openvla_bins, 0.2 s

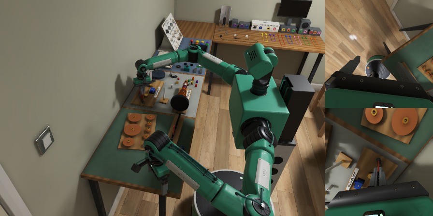R -140 -111 1754, -1 78 62, -90 26 -35, 3. L -20 285 981, -1 78 62, -46 -55 69, 110. Base. Camera 1116, 1 -78 -62

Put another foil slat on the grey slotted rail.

127 129 129 128 128 128 1 128 128 128 128 128 128 255 128 128 128
